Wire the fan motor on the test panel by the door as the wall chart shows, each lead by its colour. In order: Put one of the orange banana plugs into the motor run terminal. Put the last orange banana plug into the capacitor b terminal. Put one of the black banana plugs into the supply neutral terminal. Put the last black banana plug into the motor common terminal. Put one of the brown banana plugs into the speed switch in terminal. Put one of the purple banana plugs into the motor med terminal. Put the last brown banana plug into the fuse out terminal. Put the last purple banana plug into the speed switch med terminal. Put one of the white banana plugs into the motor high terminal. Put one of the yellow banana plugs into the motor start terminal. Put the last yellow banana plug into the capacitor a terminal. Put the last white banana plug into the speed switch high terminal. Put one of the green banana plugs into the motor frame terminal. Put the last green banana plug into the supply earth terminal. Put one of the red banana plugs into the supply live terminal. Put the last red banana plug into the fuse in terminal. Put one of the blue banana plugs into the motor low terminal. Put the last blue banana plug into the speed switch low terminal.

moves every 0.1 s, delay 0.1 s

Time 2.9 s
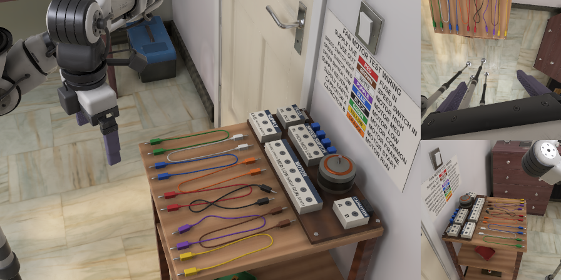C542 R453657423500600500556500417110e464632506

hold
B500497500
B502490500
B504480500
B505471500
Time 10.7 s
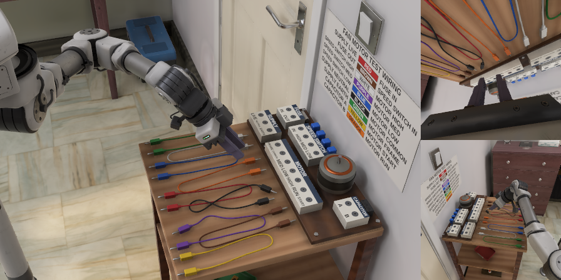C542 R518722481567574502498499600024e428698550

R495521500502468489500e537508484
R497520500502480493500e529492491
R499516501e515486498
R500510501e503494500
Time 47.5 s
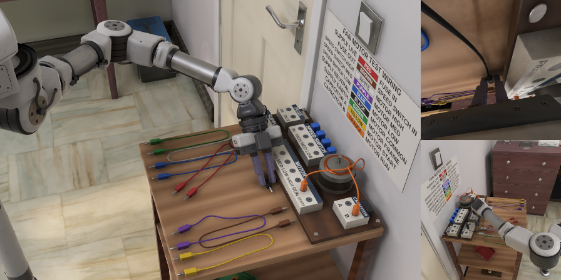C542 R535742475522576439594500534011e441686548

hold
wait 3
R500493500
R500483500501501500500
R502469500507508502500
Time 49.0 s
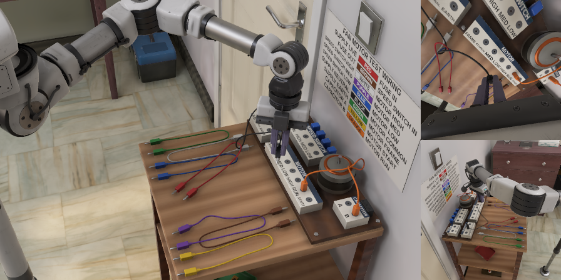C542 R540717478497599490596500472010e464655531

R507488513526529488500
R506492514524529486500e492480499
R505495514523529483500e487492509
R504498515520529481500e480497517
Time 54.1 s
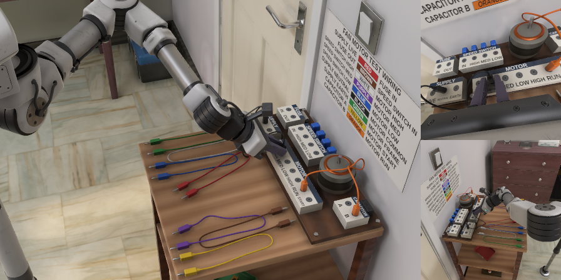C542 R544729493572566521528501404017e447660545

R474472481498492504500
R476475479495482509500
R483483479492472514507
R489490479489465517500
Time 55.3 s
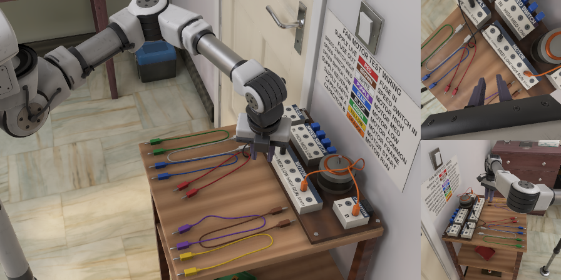C542 R530716471503598521599500488024e468656526

R500500483480464497500
R499500484481464495500
R499500484481464493500
R499501484482464490500
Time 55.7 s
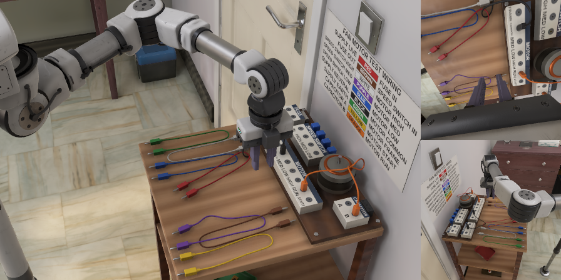C542 R529716464502600495593500537024e466662531

R499502485483464488500
R498503485485464486500
R498504486487464485500e480516516
R498506487489464483500
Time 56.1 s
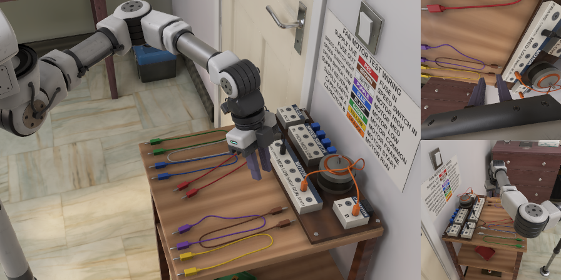C542 R529717458530593479559499581024e455669540

R498508488490464482500
R497512489493464481500
R497512490496464481500
R497515491499464480500
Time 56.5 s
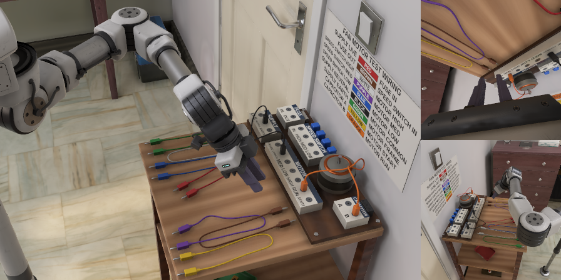C542 R528720453557582489520499598024e454673541

R498518493500466481500
R498520495500474485500
R499520498501484491500e521510480
R500517500501493496500e512498489
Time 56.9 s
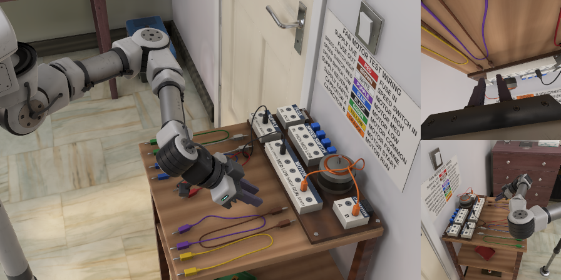C542 R526727451573567515480500598024e465682531

R500511500e507490495
R500505500
hold
hold
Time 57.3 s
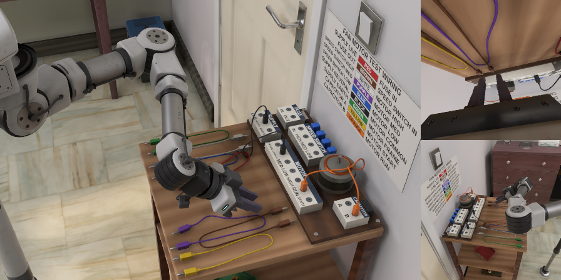C542 R526731451574565518476500597024e468681528

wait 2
R505502501500499500500
R510503503500498500500
R519506506500494500500
R526509508500492500500
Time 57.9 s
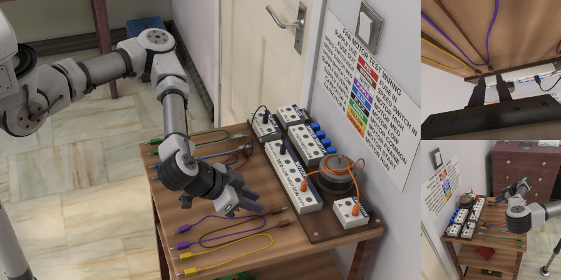C542 R528732451573565519475500597024e468681528

R526515507500491500500
R521519506500493500500
R512518503500495500500
R505513502
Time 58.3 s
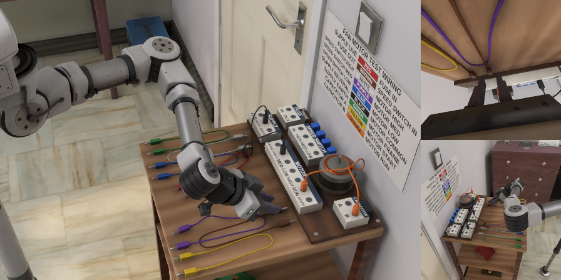C542 R538737454571565527465500593024e472685524

R500509500
R500506500
R500503500
R500502500
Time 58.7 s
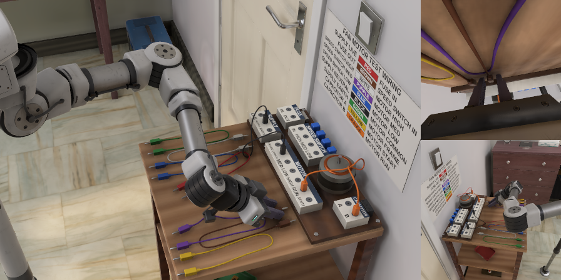C542 R539741454570565529463500593024e472687523

hold
hold
R500502500500500500476
hold
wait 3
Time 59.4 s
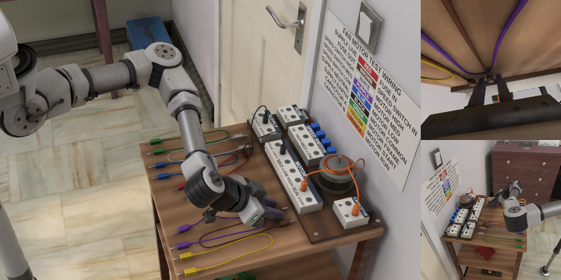C542 R539741454571565529462500593012e472687522

hold
hold
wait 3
R500492500
R500480500500502501500e499486505
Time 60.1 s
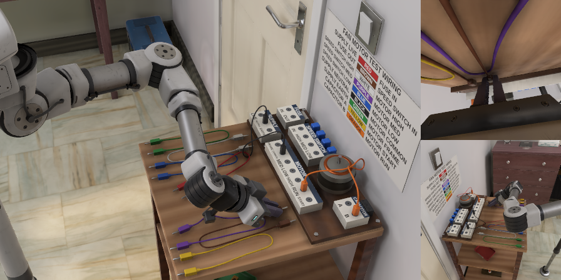C542 R539741454571565529462500593010e472687522

R500463504499509504500e490471517
R499453508497518508500e476465530
R499455516497527513500
R498465521498533516500
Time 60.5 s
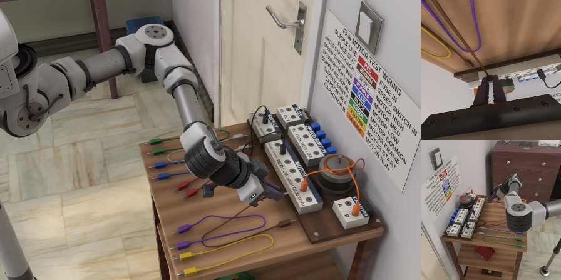C542 R539725457568573513483499599010e464675533

R499474526500536518500
R499478530501537518500
R501483533503537517500e474484515
R502488534505538517500e488495507
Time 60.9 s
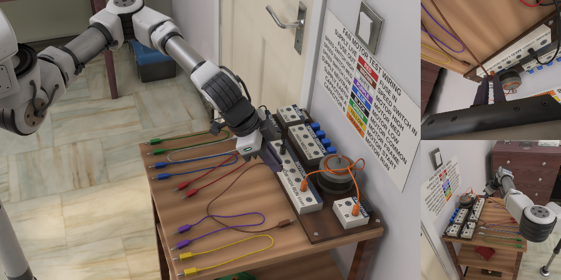C542 R539716469547587485532499595010e450664544

R502493533508538516500
R502494533510538515500
R503496532512538514500
R504495531514539512500
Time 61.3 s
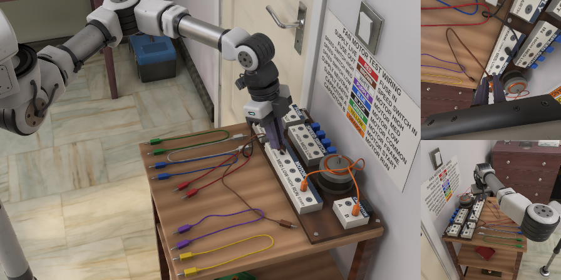C542 R540713481522595479570499571010e451663543

R504496530516539510500
R503496529518539508500
R503496528518538506500
R503496528519538503500
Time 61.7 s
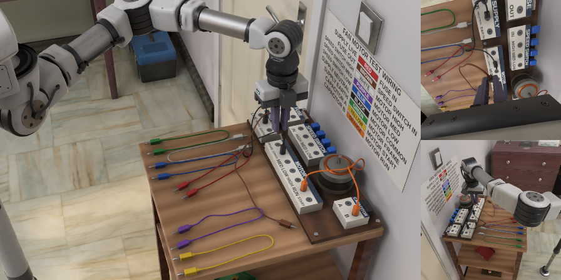C542 R542711494500600498598500519010e460657535

R503497527519538500500
R503497526519538498500
R504497525518538496500
R505498525518538494500
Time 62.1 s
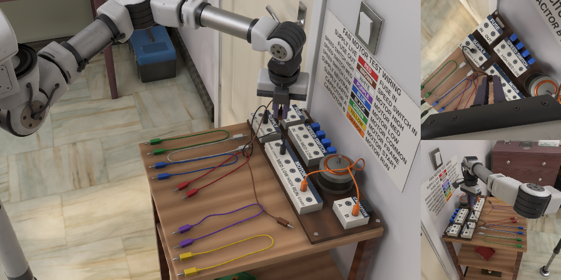C542 R543710503506598519596500473010e460653534

R508499523517538491500
R513500521516538489500
R518501517513538488500
R522504513512537487500
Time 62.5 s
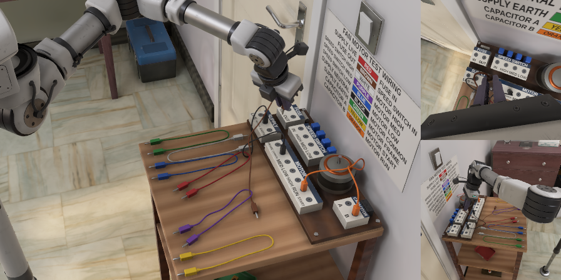C542 R548710513535588530565500424010e450650540

R526513510509535486500
R527523508507531486500
R520528506504519491500
R511527503501508496500e500523504
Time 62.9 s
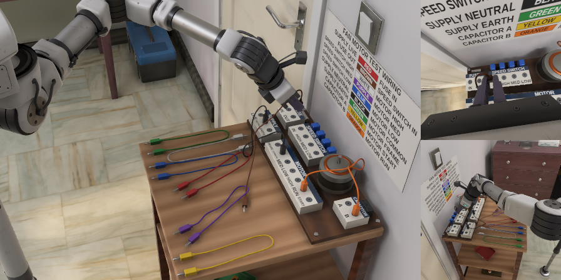C542 R558718516560578519529501404010e444658546

R504520500
R501513500
R500506500
R500502500500500500500
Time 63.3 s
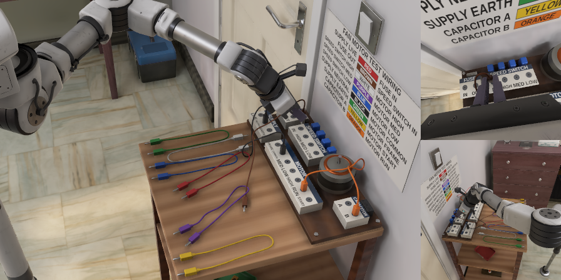C542 R559723516561577518528500404010e444662546

hold
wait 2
R500504500
R500508500
R500510500
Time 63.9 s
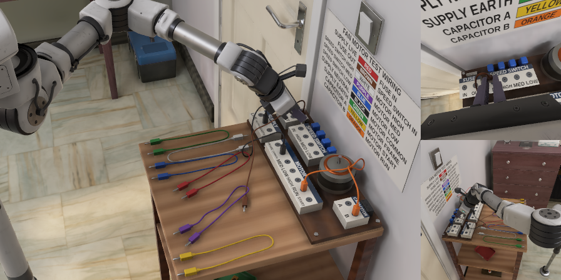C542 R559724516561577518528500404010e444663546

R500508500
R500506500
R501505500
R501506500
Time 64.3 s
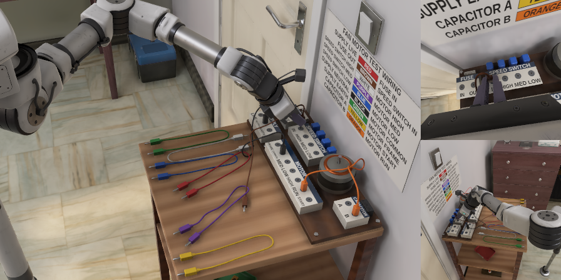C542 R559727516561577518528500404010e445664546

R500507500
hold
R500503500
hold
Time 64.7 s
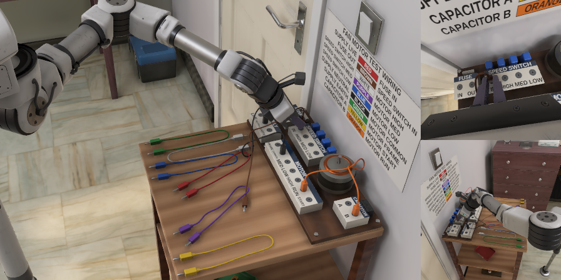C542 R559729516561577518528500404010e445666546

hold
R500505500
R500509500
R500512500
R500512501500500501500
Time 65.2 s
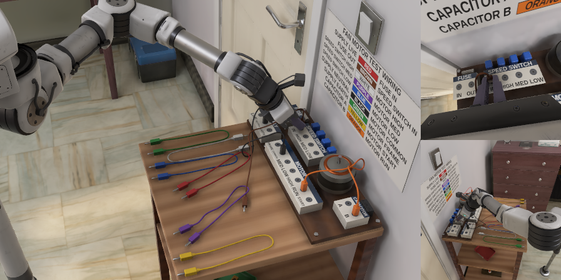C542 R559731516561577518528500404010e445667547

R500512501
hold
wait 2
R501512501500500503500
hold
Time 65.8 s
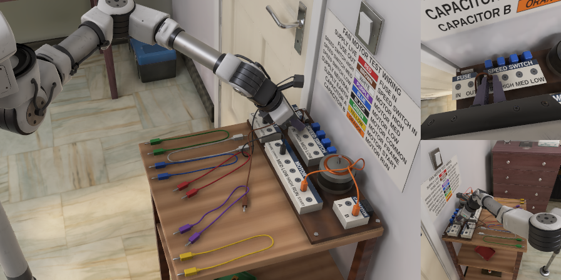C542 R559731516562576518528500404010e445667547

hold
R500507501500500502500
R500502500500500502510
R500501500500500502507
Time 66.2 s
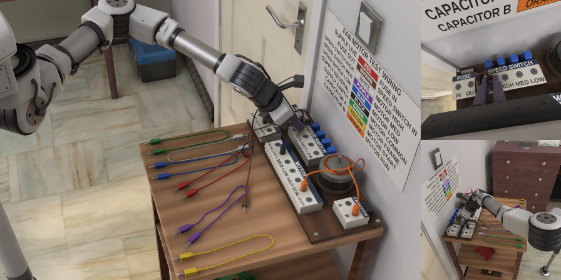C542 R559731516562577518528500404010e445667546

hold
hold
hold
hold
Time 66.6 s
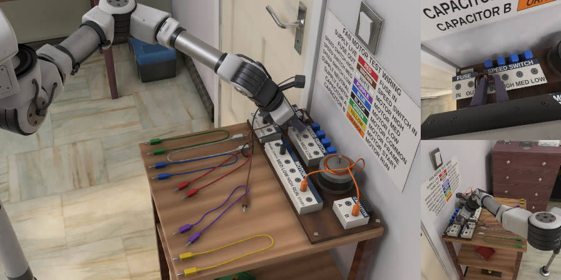C542 R559731516561577518528501404017e445666546

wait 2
R495494499
R488486496
R476473491
R467465485499499503500
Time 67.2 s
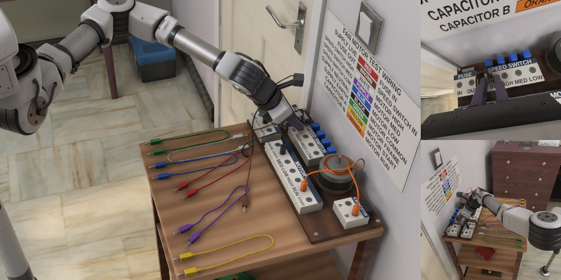C542 R556728515560578518528501404017e442662548

R460463476496497510500e488470500
R458470467493494519507e502470493
R460481458490492526500e518477486
R463490452489491529500
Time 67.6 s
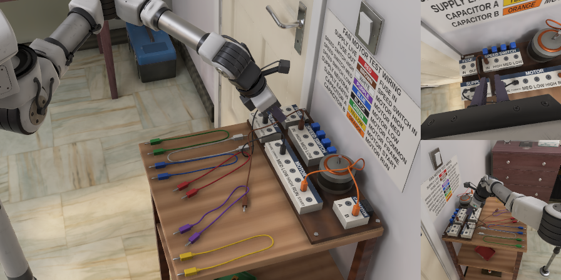C542 R542716507550585517532500405017e439654547

R466497449487490530500
R467500448486490529500
R468502448485490529500
R468503448484490529500
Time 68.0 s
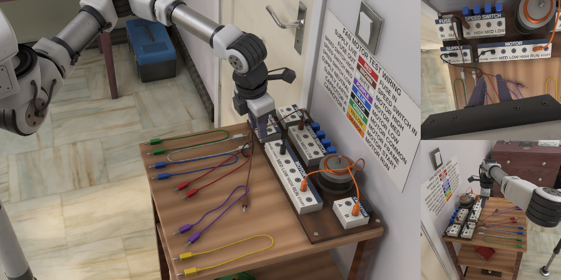C542 R528713488512599506544501410024e450650540

R469503448482490528500
R469502449482490527500
R470502450481490526500
R470504450480490526500
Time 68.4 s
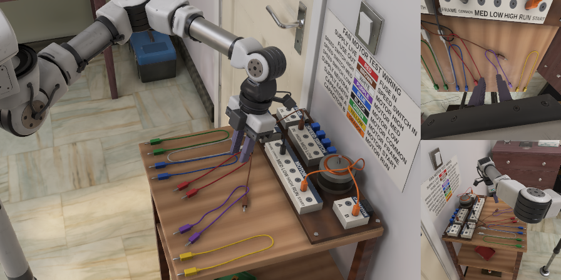C542 R513714466470594480557501418024e462660534

R471512452480490524500
R474521457481491522500
R481531468485493516500e499544500
R488537480490495510500e499537498
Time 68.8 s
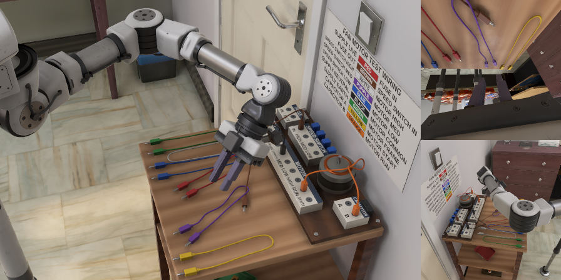C542 R502720448448571453567501426024e464677533

R495532491495497505500e498524499
R498522497
R500511500
hold
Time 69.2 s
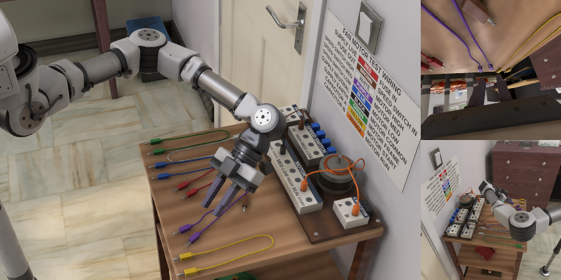C542 R500730444445564447570501428024e463684533

hold
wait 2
R497501497
R493503492
R486506485500498500500
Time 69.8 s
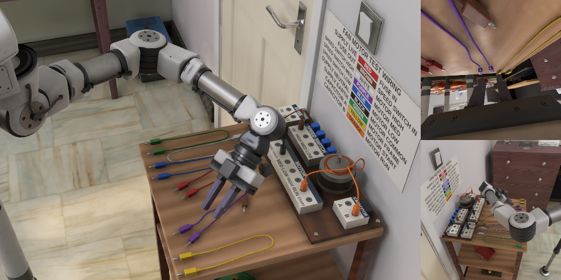C542 R499731444445565447570501428024e463684533

R482509480500496500500
R481514480500496500500
R485518484500496500500
R491518491
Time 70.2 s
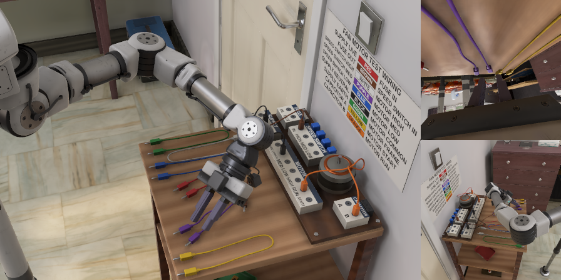C542 R492736436447565445573501431024e461688534

R497514496
R500509500
R501507500
hold
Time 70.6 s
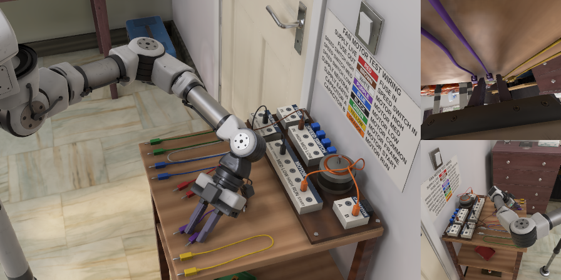C542 R491741435448565444574501432024e461690533

hold
hold
R500501500500500500476
hold
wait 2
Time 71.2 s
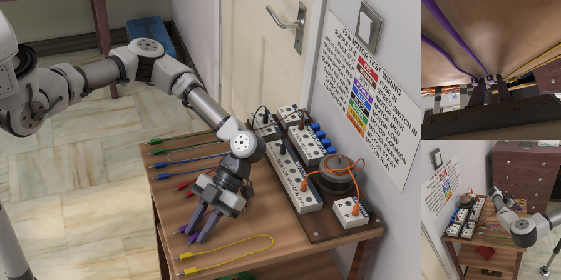C542 R491741435448565444574501432024e461691533

hold
hold
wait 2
R499492500
R500480500
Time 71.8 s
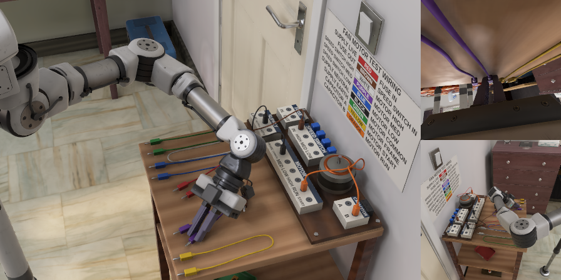C542 R491741435448565444574500432010e461691533

R502461502503501497500e503473503
R504449506506503494500e505457503
R510447516511506489500
R518456527516508485500
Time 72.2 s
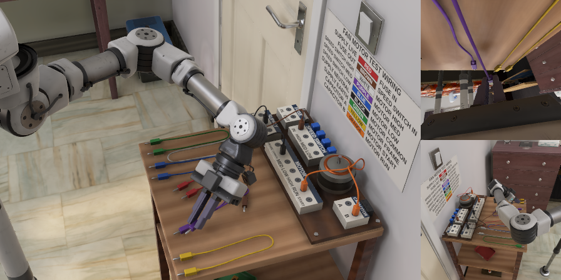C542 R492728436450569447573500431010e462681534

R525470538519510481500
R529482543520510479500
R530490546519510478500
R530493546518510477500
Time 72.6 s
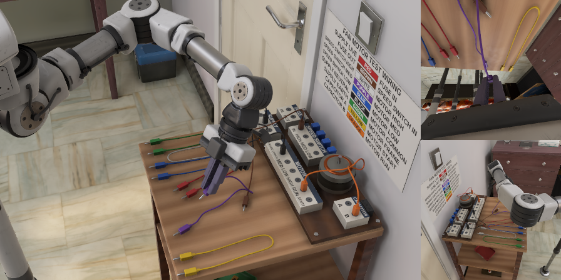C542 R501715449465589471564500423010e462661534

R529494546518511476500
R529494546517511475500
R531494544516510475500e479476508
R533495541515510474500
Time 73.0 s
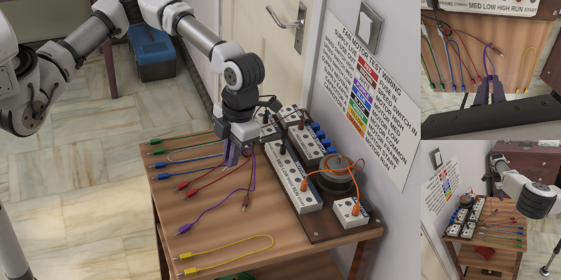C542 R513712467494600497552501414010e456649536

R536495538514510474500
R539496534513510473500
R544497528512510473500
R546501520511510473500
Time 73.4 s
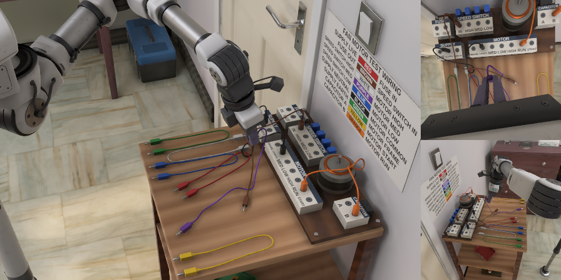C542 R529710484535593515538501407010e447644540

R544514508508508478500
R537527498505506484500
R524531494
R511528496500501497500
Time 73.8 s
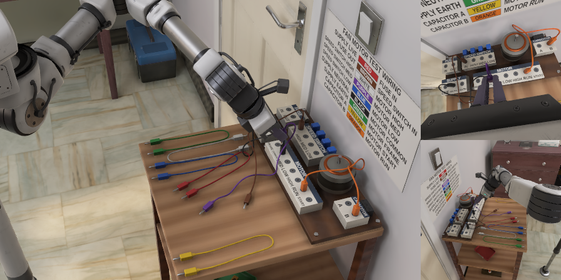C542 R544715487559579519529501404010e450648540

R502519498
R500513499
R500506500500500500500
hold
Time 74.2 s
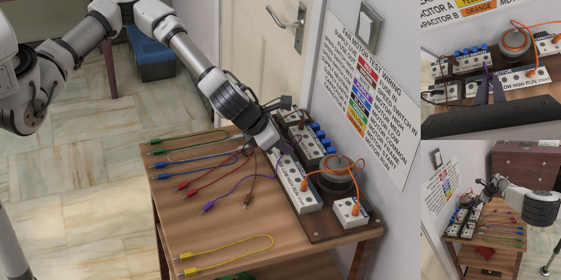C542 R547723485561577518528500404010e453653539

hold
hold
hold
R500504500
R499507501
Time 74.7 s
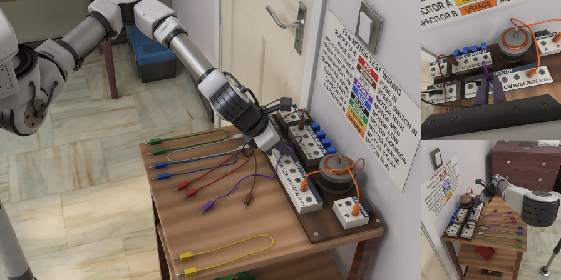C542 R547724486561577518528501404010e453654540

R499509501
R500507500
R500506500
R500505500
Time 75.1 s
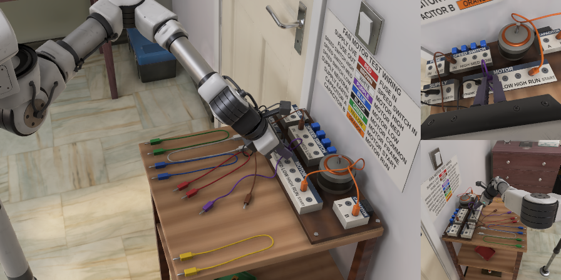C542 R547727486561577518528501404010e454656540

R500506500
R500508500
hold
hold
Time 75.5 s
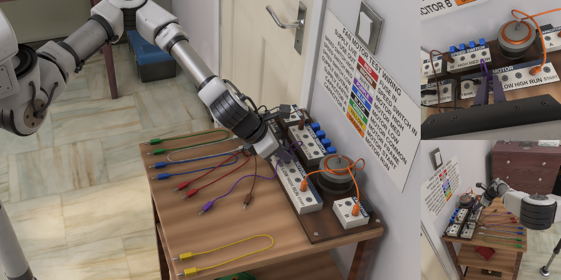C542 R547729486561577518528500404010e454657540

hold
R500505500
R500509500
R500512500
R500512500500500501500
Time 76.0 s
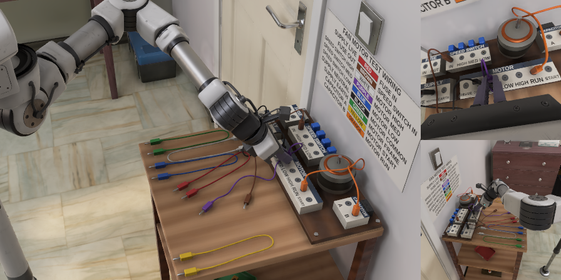C542 R547730486561577518528500404010e454658540

R500511501
hold
R500511501499500503500
hold
hold
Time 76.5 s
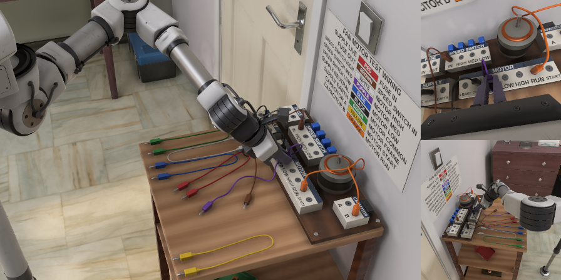C542 R547731486562576518528500404010e454659540

R500506500500500502500e501505500
R500502500500500502510e500501500
R500501500500500501507
hold
R500501500500500501500
